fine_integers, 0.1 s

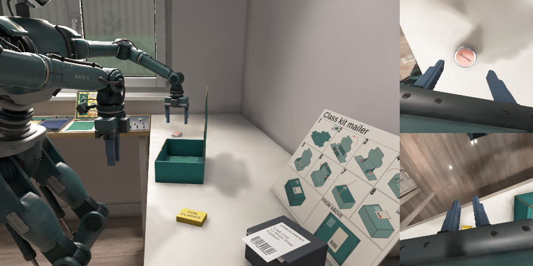R 341 -260 144, 0 -1 -100, 11 99 -1, 24. L 498 401 80, 1 0 -100, 96 -27 1, 82. Base. Camera 526 -1005 441, 6 96 -29, 100 -5 2
34061,-26005,14357,-1670,-31335,208,2392,49793,40131,8045,25017,18878,148,8200,0,0,0

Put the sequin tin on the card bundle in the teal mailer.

34069,-25996,14334,-1672,-31334,200,2392,49632,40250,5045,24912,18971,20,6800,5,2,0
